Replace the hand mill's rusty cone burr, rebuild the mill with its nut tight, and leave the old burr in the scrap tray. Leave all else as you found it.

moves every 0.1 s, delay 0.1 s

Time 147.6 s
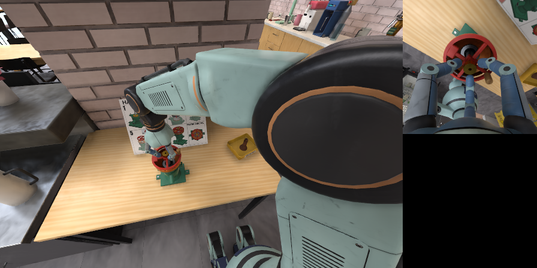C549 R466610322500600500591500542035t500474647i522513647m478513647e529516269

R500500500500446500500
R500500500500445500500
R500500500500446500500
R500500500500447500500
R500500500501446500500
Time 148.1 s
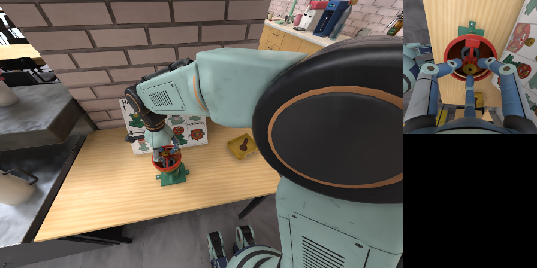C549 R466610322500600500510500599035t500474647i522513647m478513647e529516269

R500500501501446500500
R500500500500446499500
R500500500500445499500
R500500500500446500500
R500500500500445500500
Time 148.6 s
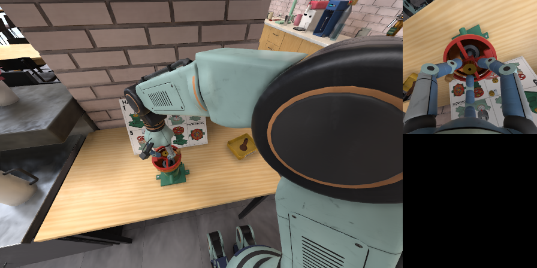C549 R467610322500600500420500560035t500474647i522513647m478513647e529516269

R500500500500446500500
R500500500500446500500
R500500500501446500500
R500500500501446500500
R500500500500446499500
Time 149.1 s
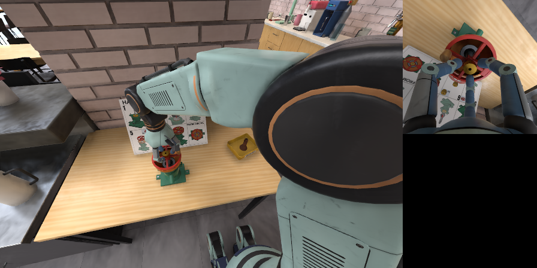C549 R466610322500600500412500453035t500474647i522513647m478513647e529516269

R500500500500446499500
R500501500500446500500
R500501500500446500500
R500501500500445500500
R500500500501448500500
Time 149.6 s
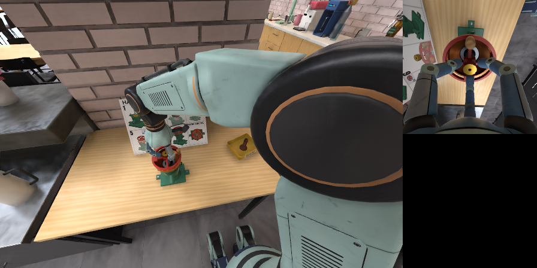C549 R467610322501600500484500401035t500474647i522513647m478513647e528517270

R500500500501468500500
R500500500500489500500
hold
hold
Rt500505500i495497500m504497500
hold
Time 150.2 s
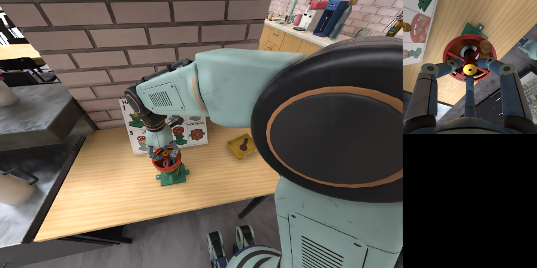C549 R467610322500600500523500403035t500474647i522513647m478513647e529517270

Rt500505500i495497500m504497500
Rt500505500i495497500m504498500
Rt500505500i499499499m505498500
Rt500503498i495497497m504498498
Rt500509496i487492493m512493494
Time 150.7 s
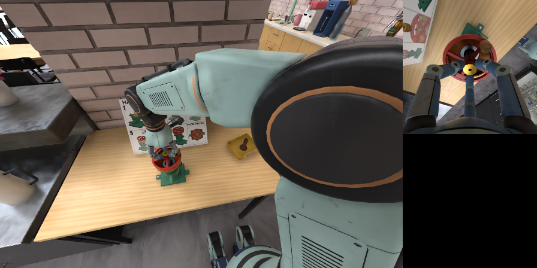C549 R467610322500600500523500403023t500481646i517510647m483510647e529516270

Rt500511494i483490491m515491491
Ri484491492m514492492
Ri485492492
R500500500500504500500
R500500500500522501500m514493493
R500500500500540501500
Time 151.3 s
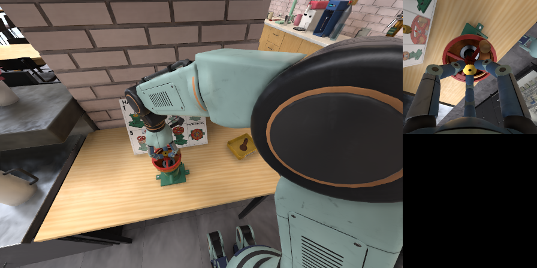C549 R467611322500600500516500401021t500482646i516509646m484509646e529517270

R500500500500548500500t500511495i484492492m514491492
R500500500499550500500t500512494i482491490m516490491
R500500500499552500500t500514493i480490488m517489489
R500500500500551500500t500515493i479490488m518488489
R500500500500551500500
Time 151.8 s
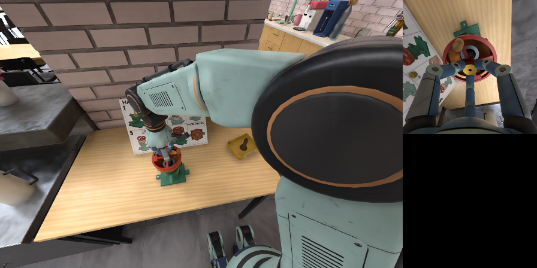C549 R467611322500600500425500434021t500482646i516509646m484510646e529516270

R500500500500551500500
R500500500499551500500
R500500500499551501500
R500500500500551501500
R500500500500551500500
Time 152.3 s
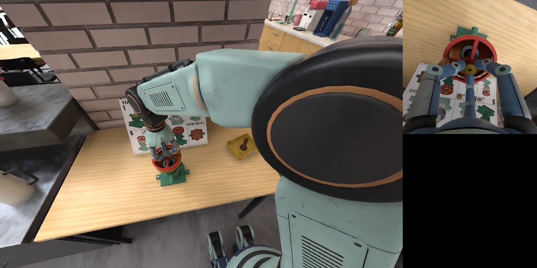C549 R467611322500600500401500515021t500482646i516509646m484510646e529516270

R500500500500551500500
R500500500500550500500
R500500500499551500500
R500500500499552500500
R500500500500551500500i478491488m517487489
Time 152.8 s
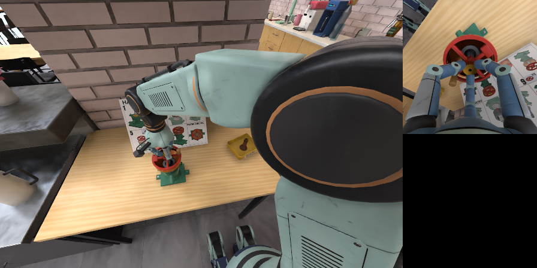C549 R467611322500600499464501593021t500482646i517507646m486511646e529517270

R500500500500551501500t500510496i483497493m510488494
R500500500500551501500t500510495i481498492m509486493
R500500500500552500500t500512494i478498491m510483492
R501500500500552500500t500514493i477500490m511479490
R501500500500548500500t500515493i476502490m511476489
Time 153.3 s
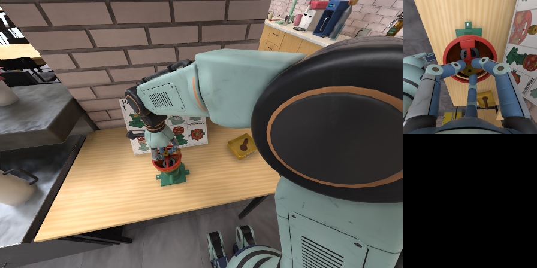C549 R466611322500600500547500588020t500482646i517502645m488515645e529516269

R502500499499531500500i476505490m509474489
R502500498i478507491m508471489
R502500497
Rt501516491i480505491
Rt501512494i485500494m508479492
Rt500504498i495501498m503494498
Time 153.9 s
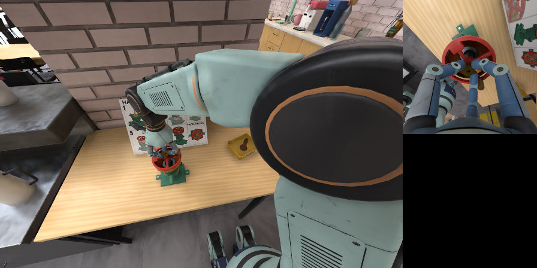C549 R466611323499600500575500566019t500482646i514504645m490516645e529517270

R502499497t500499500i501500500m499500500
Rt500497500i502502500m496501500
R501497498t500495500i503503500m494501500
R501489499t500493500i505507500m491501501
R501479499t500496500i505508500m492497501
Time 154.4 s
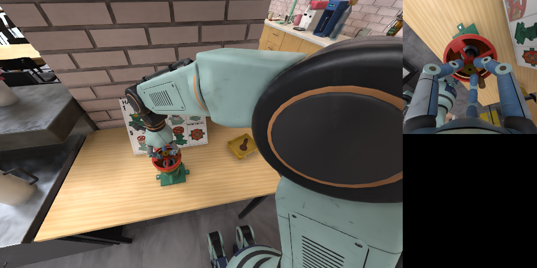C549 R467610322500600500576500565029t500477646i520506646m486518645e529516270

R501466497i504507500m494496501
R501458493i501503501m496496501
R503458483
R505463472
R506473463m499499500
